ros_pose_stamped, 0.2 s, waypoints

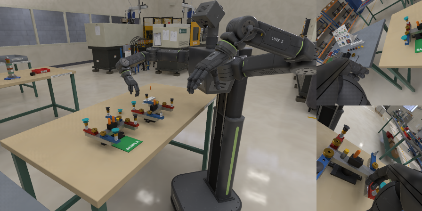R 472 -175 145, -2 1 -100, -44 90 2, 52, tips 12 6 105, 20 71 105, 5 71 105, -9 34 55, -18 33 50. L 317 471 350, 0 0 -100, -100 0 0, 81, tips 13 10 103, 18 -89 104, 3 -89 105, -11 -90 102, -24 -88 86. Base. Camera 602 1023 521, -22 -91 -36, -97 24 0
right_pose: {position: {x: 0.4722, y: -0.1755, z: 0.1445}, orientation: {x: 0.226, y: -0.974, z: -0.009, w: 0.006}}
right_gripper: {position: 0.0521}
right_thumb: {thumb_x: 0.0124, thumb_y: 0.0065, thumb_z: 0.1049}
right_index: {index_x: 0.0200, index_y: 0.0712, index_z: 0.1052}
right_middle: {middle_x: 0.0050, middle_y: 0.0711, middle_z: 0.1055}
right_ring: {ring_x: -0.0086, ring_y: 0.0339, ring_z: 0.0551}
right_little: {little_x: -0.0182, little_y: 0.0331, little_z: 0.0501}
left_pose: {position: {x: 0.3175, y: 0.4714, z: 0.3499}, orientation: {x: 0.707, y: -0.707, z: 0.000, w: 0.001}}
left_gripper: {position: 0.0806}
left_thumb: {thumb_x: 0.0126, thumb_y: 0.0103, thumb_z: 0.1033}
left_index: {index_x: 0.0178, index_y: -0.0890, index_z: 0.1043}
left_middle: {middle_x: 0.0034, middle_y: -0.0895, middle_z: 0.1053}
left_ring: {ring_x: -0.0106, ring_y: -0.0901, ring_z: 0.1021}
left_little: {little_x: -0.0237, little_y: -0.0878, little_z: 0.0858}
base: {forward: 0.0000, left: 0.0000, turn_left: 0.000}

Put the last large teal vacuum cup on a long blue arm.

right_pose: {position: {x: 0.5338, y: -0.2004, z: 0.1409}, orientation: {x: 0.135, y: -0.991, z: -0.003, w: 0.004}}
right_gripper: {position: 0.0528}
right_index: {index_x: 0.0200, index_y: 0.0714, index_z: 0.1052}
right_middle: {middle_x: 0.0050, middle_y: 0.0713, middle_z: 0.1055}
right_ring: {ring_x: -0.0087, ring_y: 0.0338, ring_z: 0.0551}
right_little: {little_x: -0.0177, little_y: 0.0331, little_z: 0.0497}
left_pose: {position: {x: 0.3173, y: 0.4716, z: 0.3497}, orientation: {x: 0.707, y: -0.707, z: -0.001, w: 0.001}}
base: {forward: 0.0001, left: 0.0000, turn_left: 0.000}
